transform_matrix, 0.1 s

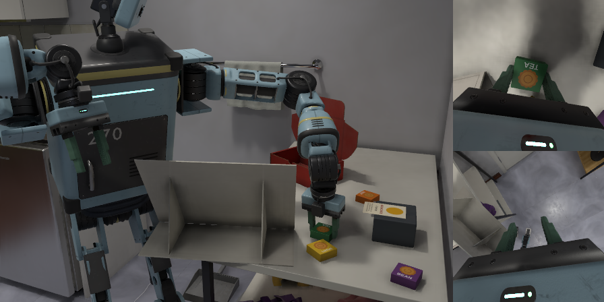R 370 -149 339, 32 10 -94, 32 -95 1, 51. L 424 459 19, -8 15 -99, 91 41 -1, 57. Base. Camera 1226 -331 641, -82 48 -32, 51 86 -3
right matrix: 0.890 0.322 0.323 0.370 0.307 -0.947 0.096 -0.149 0.336 0.014 -0.942 0.339; gripper: 0.051
left matrix: -0.403 0.912 -0.076 0.424 0.900 0.410 0.150 0.459 0.168 -0.008 -0.986 0.019; gripper: 0.057
base: 0.000 0.000 0.000

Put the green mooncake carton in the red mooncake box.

right matrix: 0.891 0.320 0.322 0.370 0.305 -0.947 0.097 -0.149 0.336 0.012 -0.942 0.339
left matrix: -0.402 0.912 -0.076 0.423 0.900 0.409 0.150 0.459 0.169 -0.008 -0.986 0.030; gripper: 0.054
